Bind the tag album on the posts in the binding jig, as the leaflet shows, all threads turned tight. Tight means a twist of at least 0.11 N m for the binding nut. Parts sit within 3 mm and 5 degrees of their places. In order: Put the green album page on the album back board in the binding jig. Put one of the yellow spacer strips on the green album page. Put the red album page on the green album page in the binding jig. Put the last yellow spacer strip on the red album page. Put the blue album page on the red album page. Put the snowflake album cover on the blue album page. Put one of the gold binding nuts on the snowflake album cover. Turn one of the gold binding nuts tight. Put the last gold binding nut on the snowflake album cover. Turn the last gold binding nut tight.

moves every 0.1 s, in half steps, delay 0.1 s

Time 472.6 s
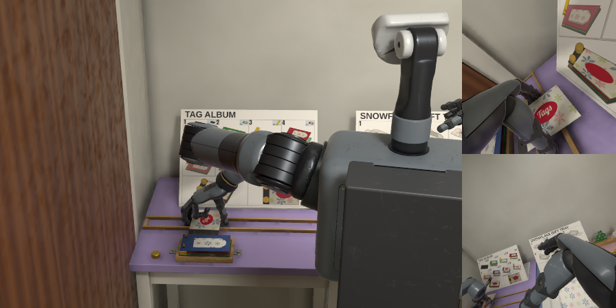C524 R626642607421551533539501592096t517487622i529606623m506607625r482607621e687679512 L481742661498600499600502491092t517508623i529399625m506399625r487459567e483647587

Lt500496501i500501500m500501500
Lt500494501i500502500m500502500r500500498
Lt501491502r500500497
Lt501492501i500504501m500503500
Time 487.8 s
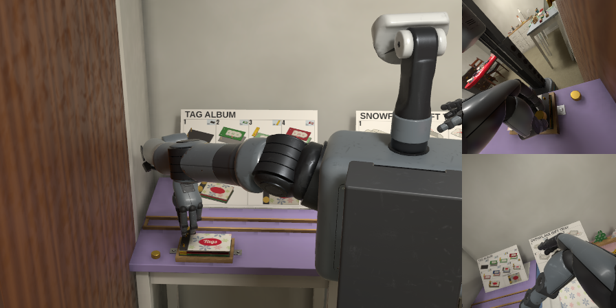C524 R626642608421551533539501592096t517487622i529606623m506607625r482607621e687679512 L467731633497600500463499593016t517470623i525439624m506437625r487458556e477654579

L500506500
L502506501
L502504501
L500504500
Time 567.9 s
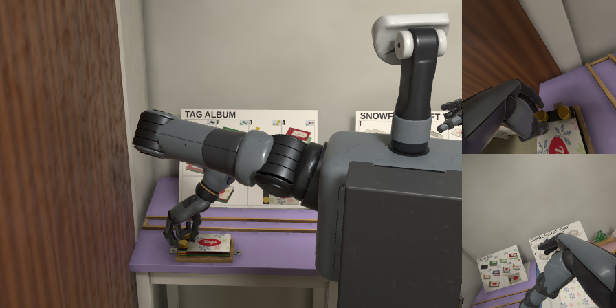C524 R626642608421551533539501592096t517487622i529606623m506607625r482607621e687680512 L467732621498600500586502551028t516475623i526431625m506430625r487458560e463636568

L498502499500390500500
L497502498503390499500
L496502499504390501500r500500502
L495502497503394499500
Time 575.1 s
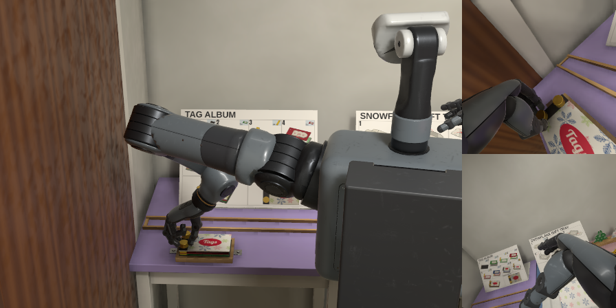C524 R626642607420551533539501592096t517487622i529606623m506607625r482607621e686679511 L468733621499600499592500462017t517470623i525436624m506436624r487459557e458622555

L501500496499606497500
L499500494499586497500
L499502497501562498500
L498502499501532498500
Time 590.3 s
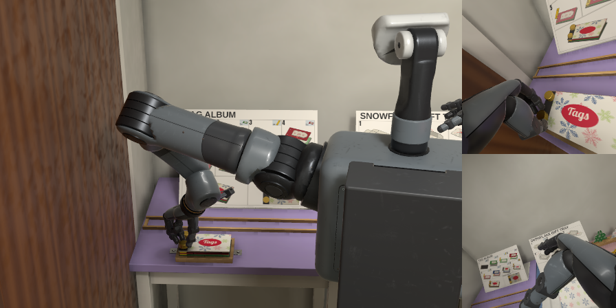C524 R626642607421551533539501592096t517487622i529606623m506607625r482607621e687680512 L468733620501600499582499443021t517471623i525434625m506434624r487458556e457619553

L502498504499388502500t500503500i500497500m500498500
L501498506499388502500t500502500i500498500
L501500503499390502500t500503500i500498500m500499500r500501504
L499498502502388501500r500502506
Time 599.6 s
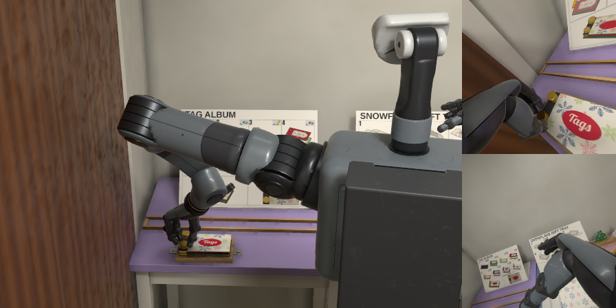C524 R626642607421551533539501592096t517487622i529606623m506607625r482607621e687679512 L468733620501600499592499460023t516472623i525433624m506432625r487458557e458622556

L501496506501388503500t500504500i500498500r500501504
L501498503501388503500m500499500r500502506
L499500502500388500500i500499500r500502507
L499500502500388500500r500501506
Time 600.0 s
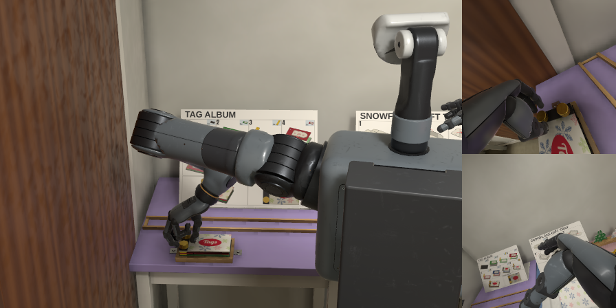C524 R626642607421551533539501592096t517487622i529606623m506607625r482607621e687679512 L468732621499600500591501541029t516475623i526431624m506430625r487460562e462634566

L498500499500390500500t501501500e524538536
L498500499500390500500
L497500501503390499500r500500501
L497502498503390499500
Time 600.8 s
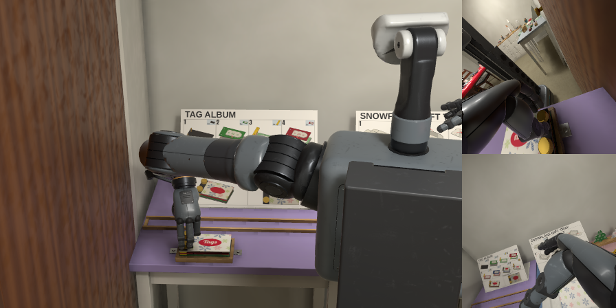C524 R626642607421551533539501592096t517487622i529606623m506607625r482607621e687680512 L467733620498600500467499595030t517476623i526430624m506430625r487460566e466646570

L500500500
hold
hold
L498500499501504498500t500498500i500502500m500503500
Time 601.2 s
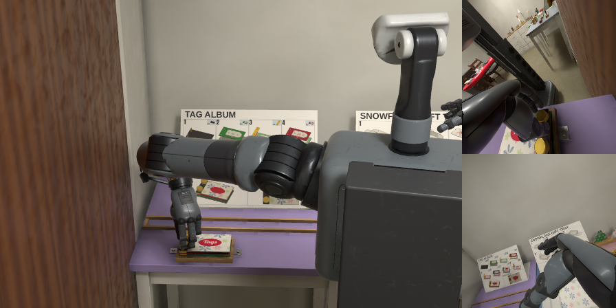C524 R626642607420551533539501592096t517487622i529606623m506607625r482607621e687680512 L467733620497600500463499593030t517476623i526430624m506430625r487460566e466646570

L499500497501508498500t500492500i499507500m500509500
L501500498500516500500t500494500i499506500m500506500
L502500501499530502500i500501500m500502499
L501500503499554502500t500494498i500501499m500502498r500500497
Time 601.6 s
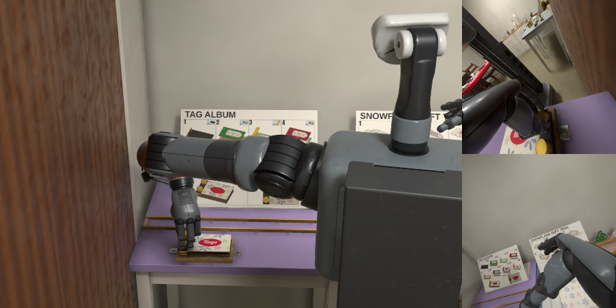C524 R626642607421551533539501592096t517487622i529606623m506607625r482607621e687680512 L467733620498600500476499597020t517472624i525435625m506435625r487460566e466646570

L502502504500574500500t500492498i500502499m500503498
L502502501497592501500t500494498m500503499r500500497
L502500501497604501500r500500497
L504500501497610501500t500494498i500503499m500504499r500500497
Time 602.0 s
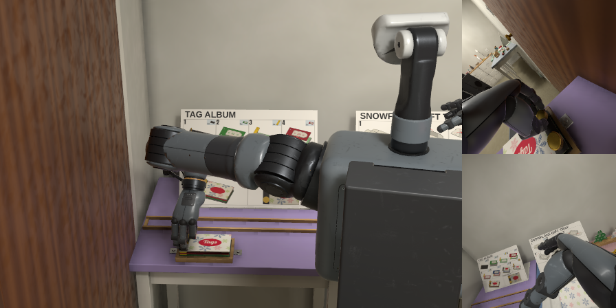C524 R626642607421551533539501592096t517487622i529606623m506607625r482607621e687680512 L467733621499600500540501592018t517469623i525435624m506435624r487460563e466641571

L503502499499612502500t500493498i500504499
L502502501500610500500t500492498i500505499m500505498r500500497
L503500499498610499500
L501502498498610499500r500499497
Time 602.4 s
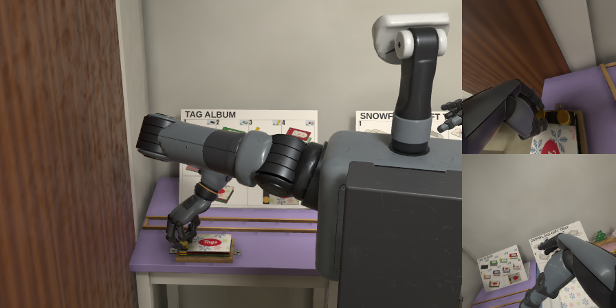C524 R626642607420551533539501592096t517487622i529606623m506607625r482607621e687680512 L468733621500600500595501532017t517469622i525435624m506436624r487460559e462632566

L501502498500610500500
L501502498500608500500
L499502497500608500500m500505499r500499499
L498502496500610500500
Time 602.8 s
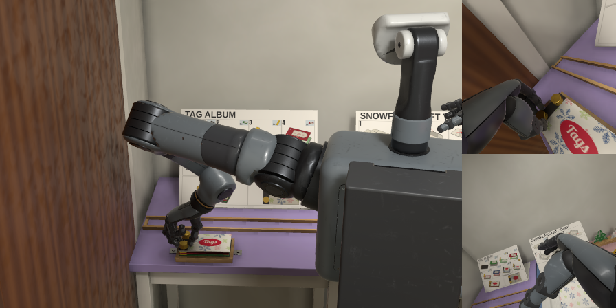C524 R626642607420551533539501592096t517487622i529606623m506607625r482607621e687680512 L468734620500600499587500451017t517469623i525436624m506436624r487459557e458622555

L498502496501604498500
L498502496499586497500
L498502496499560497500
L498502499501530498500
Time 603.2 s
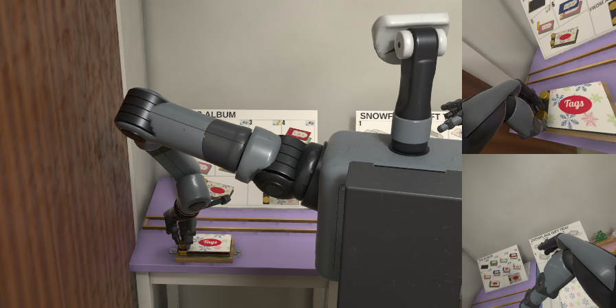C524 R626642607420551533539501592096t517487622i529606623m506607625r482607621e687680512 L468734620500600498540498408017t517469623i525435624m506436624r487458557e457614548

L498504499500508500500
L498502499500500500500
hold
L500502500501494498500t500494499i500503499m500504499r500499500
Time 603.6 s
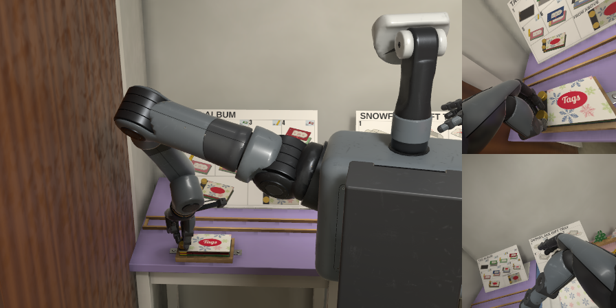C524 R626642607420551533539501592096t517487622i529606623m506607625r482607621e687680512 L468734620500600499536499407017t517469623i525435624m506436624r487458557e457614548

L502500501500482500500t500498500i500501500m500501500
L503498502498466499500t500501500i500499500m500499500r500501500
L502498504498440499500t500502500i500499500r500501500
L501498506500418500500t500502500i500498500m500499500
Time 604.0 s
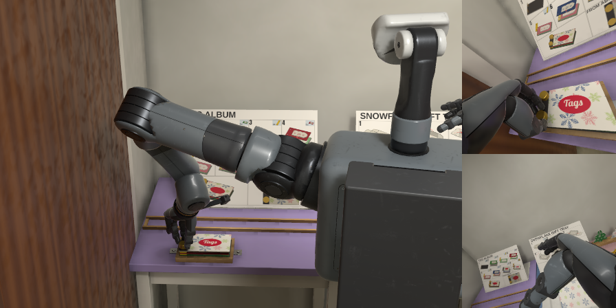C524 R626642607421551533539501592096t517487622i529606623m506607625r482607621e687680512 L468733620501600498558498418020t517470623i525434624m506433625r487458557e457616550

L498498506501400503500t500503500i500497500m500498500
L498498506501388503500i500498500m500498499e512548554
L499498504500384500500
L498498506500384500500t500502500i500499500m500498500r500501504
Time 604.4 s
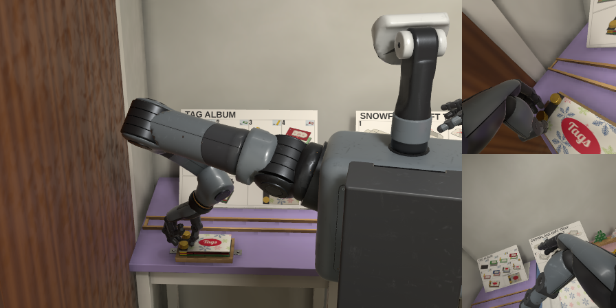C524 R626642607421551533539501592096t517487622i529606623m506607625r482607621e687680512 L468733621500600500598500483025t517473623i525432624m506432624r487458557e459625560

L497500501499384502500t500502500r500501505
L497500501499384502500t500503500i500499500r500502506
L497500501500386500500t500502501i500499500r500500506
L498502499500390500500r500500505
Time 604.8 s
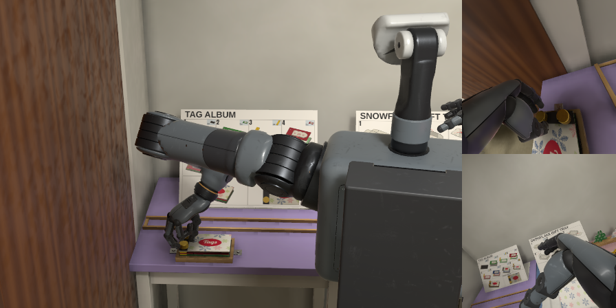C524 R626642607421551533539501592096t517487622i529606623m506607625r482607621e687680512 L467733621499600500578501563029t517476623i526431624m506430625r487460563e464636569

L498504496500410500500
L498502499500436500500
L498500499500468500500
L500500500500490500500
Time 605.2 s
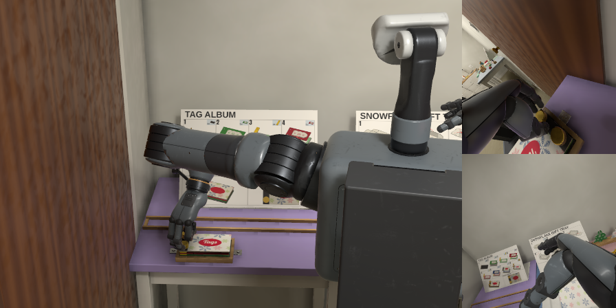C524 R626642607421551533539501592096t517487622i529606623m506607625r482607621e687680512 L467733621499600499538501592029t517476624i526430624m506430625r487460566e466641572

hold
hold
Lt500494500i500504500m500505500
hold
Lm500505500
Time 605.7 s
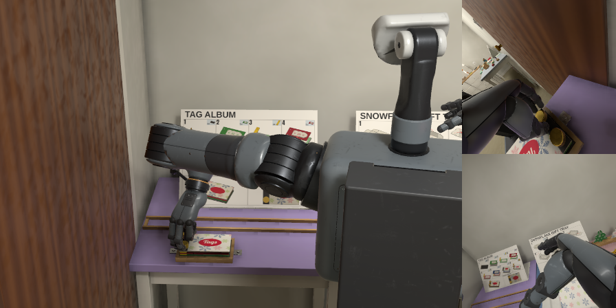C524 R626642607421551533539501592096t517487622i529606623m506607625r482607621e687680512 L467733621498600499538501592025t517474624i525432624m506432625r487460566e466642572

Lt500495500i500504500m500501500
Lt500500499i500504501
Li500504500
Lt500495499i500501500m500504499
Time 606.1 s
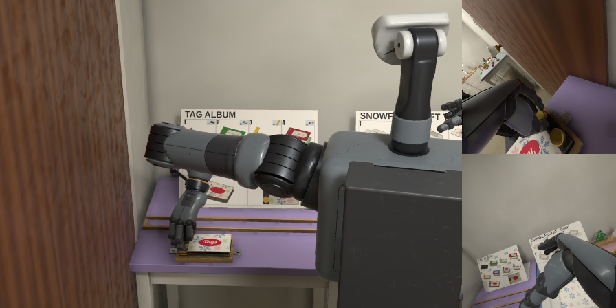C524 R626642607420551533539501592096t517487622i529606623m506607625r482607621e687680512 L467733621498600499538501592020t517471624i525436625m506433625r487460566e466641572

Lt501485496i500505498m500508497r500500498
Lt502479494i499507497m500510496r500500497
Li499508497
Lm500510496r500500497
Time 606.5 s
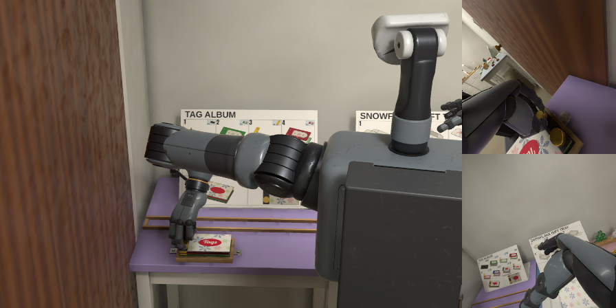C524 R626642607421551533539501592096t517487622i529606623m506607625r482607621e687680512 L467733621498600499538501592016t517468623i525437624m506435625r487460564e466641572

Lr500500497
Lt502481494
Li499508498r500500497
Lt502480493i499509497
L500500500500512500500m500511496r500499497
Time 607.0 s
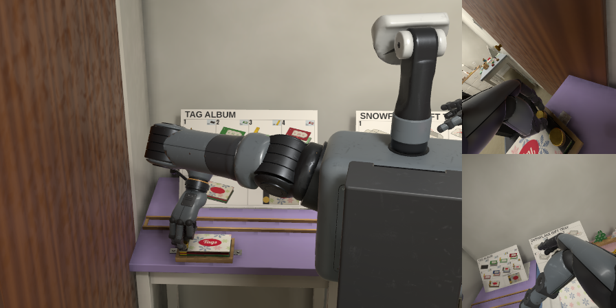C524 R626642607421551533539501592096t517487622i529606623m506607625r482607621e687680512 L467733621498600499538501592016t517468623i525437624m506435625r487460560e466641572

L502502501500534500500t502479493i499510497
L502502501500550500500m500512495r500499498
L504502501500556500500t502478492r500499498
L502502501500556500500t502476491i499511496m500513494
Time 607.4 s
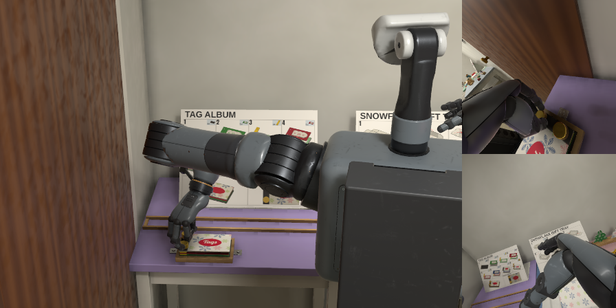C524 R626642607420551533539501592096t517487622i529606623m506607625r482607621e687680512 L467734621499600500566501575016t517468623i525437624m506435625r487458557e465639570

L502502501500556500500r500499499
L502500501500542500500
L503500499500520500500t503476491
hold
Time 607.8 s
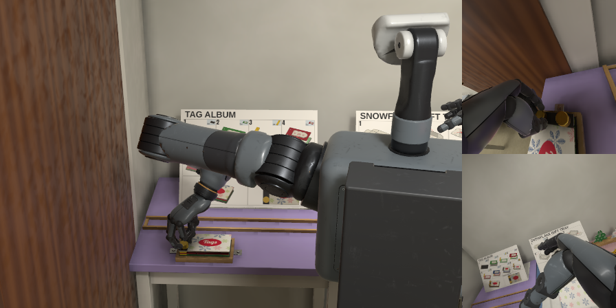C524 R626642607420551533539501592096t517487622i529606623m506607625r482607621e687680512 L467734621499600500585501553016t517468623i525437624m506435624r486458556e463635568

hold
hold
L502502501500522500500
L502502501498546499500
L503500499498556499500
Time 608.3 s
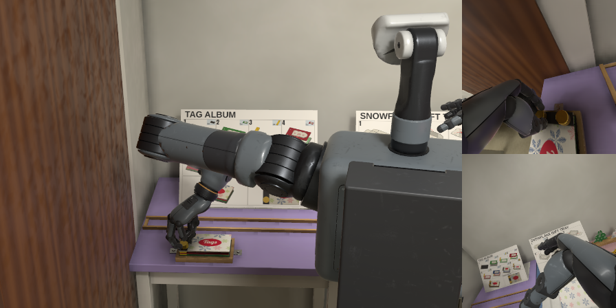C524 R626642607420551533539501592096t517487622i529606623m506607625r482607621e687680512 L467734621499600500590501543015t517467623i525437624m506435624r486458556e463634567

L503500499500556500500
L503502499500556500500
L501500498500552500500
L501500498500532500500
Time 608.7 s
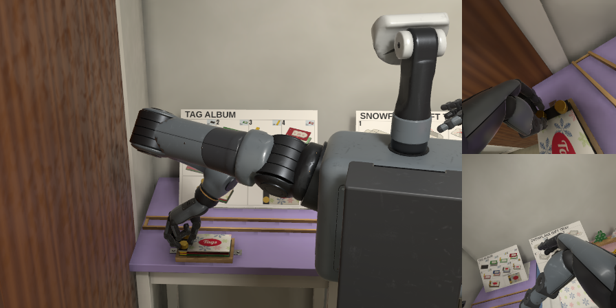C524 R626642607420551533539501592096t517487622i529606623m506607625r482607621e687680512 L468734621500600499600500502015t517467623i525437624m506435624r486458556e460628562

L500502500500512500500
hold
hold
L500500500500522500500
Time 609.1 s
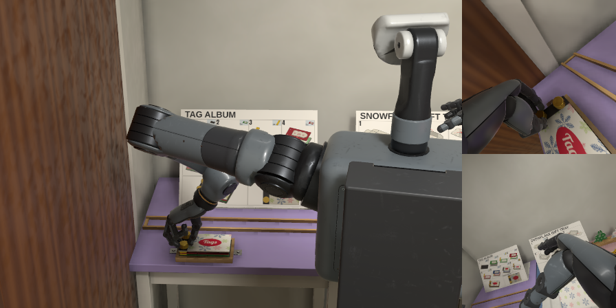C524 R626642607420551533539501592096t517487622i529606623m506607625r482607621e687680512 L468734621500600499600500492015t518467623i525437624m506435624r486458556e460628561

L500500500500546500500
L501502498500556500500
L502502497500556500500t500477491i499512496m500513495
L501500496500556500500
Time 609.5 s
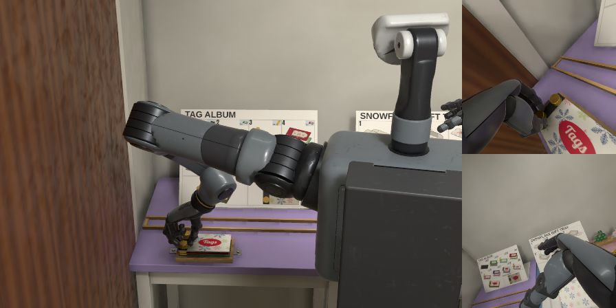C524 R626642607420551533539501592096t517487622i529606623m506607625r482607621e687680512 L468734621500600499592500461014t519467623i525438624m506434624r486458556e458623557

L501500496498552499500
L499500497500534500500
hold
hold
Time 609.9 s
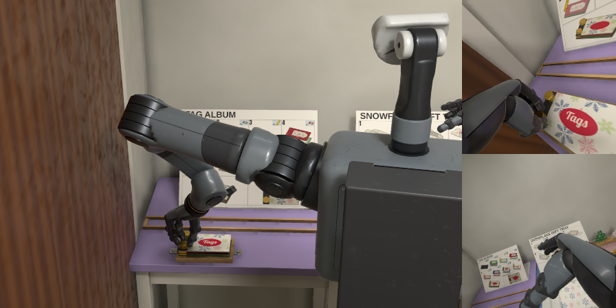C524 R626642607421551533539501592096t517487622i529606623m506607625r482607621e687680512 L469734621500600499576500435014t519467623i525438624m506434625r486458556e457619553

Lt498483494i500507498m500511496
L498498499t499494499i500502500m500504499
Lt500501500i500499500m500499500
Lt500501500i500499500m500499500
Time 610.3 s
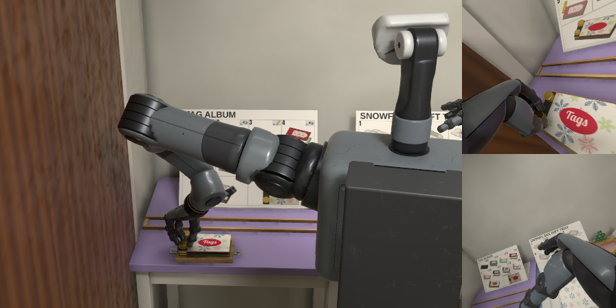C524 R626642607421551533539501592096t517487622i529606623m506607625r482607621e687680512 L468734621500600499576500435017t519468624i525437624m506433625r486458556e457619553

Lt500501500i500498500m500498500
Lt500502500i500498500m500498500
Lt499507500i501494500m500495500r500501502
Lt498510499i501492500m500494499r500501505
Lt498508500m500497500r500501505
Li500497501r500501505
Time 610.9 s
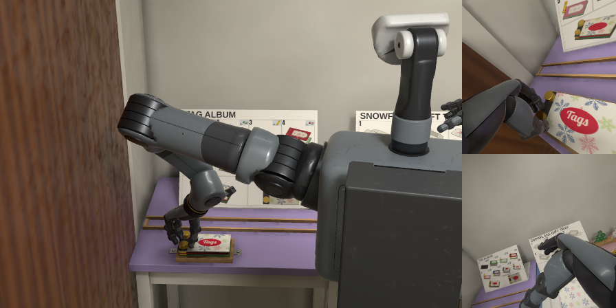C524 R626642607421551533539501592096t517487622i529606623m506607625r482607621e687680512 L468734620500600499576499435031t518476623i526430624m506427625r487459559e457619553

Lm500501500r500501505
Lr500501505
hold
hold
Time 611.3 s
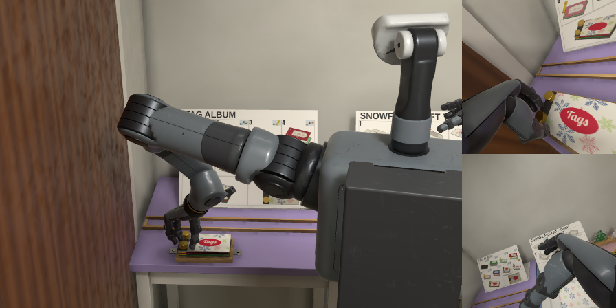C524 R626642607420551533539501592096t517487622i529606623m506607625r482607621e687680512 L468734620500600499576500435035t517479624i526428625m506428625r487460565e457619553

L500498500500490500500t500498500i500502500m500501500
L500496500500478500500t500493499i500504499m500503499r500500499
L502496501500462500500t500498500i500502500m500501500r500500501
L501496503500448500500t500494499i500503499m500503499r500500499
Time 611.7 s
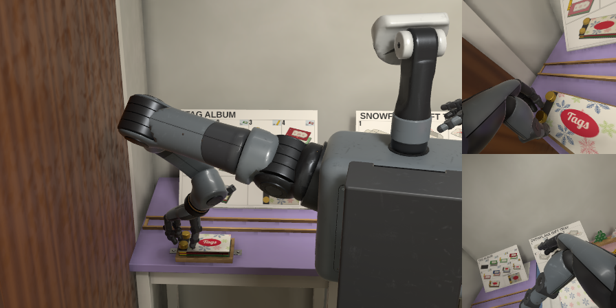C524 R626642607421551533539501592096t517487622i529606623m506607625r482607621e687680512 L468733620500600499583500444029t517476623i526431625m506429624r487460566e458621555

L499498504500436500500t500502500i500499500m500501500r500500501
L498502503500434500500
L499504502500444500500
L500504500499460502500
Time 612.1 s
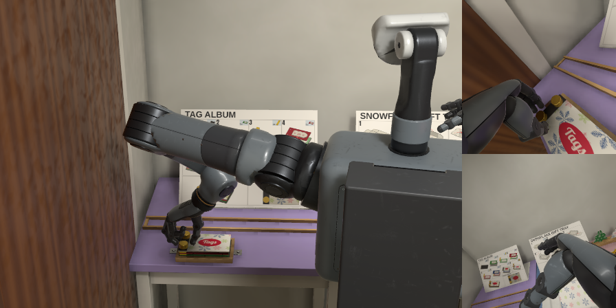C524 R626642607421551533539501592096t517487622i529606623m506607625r482607621e687680512 L468733621500600500599500487029t517476623i526431624m506430624r487460567e459627561

L500502500499478502500
L500500500
hold
hold
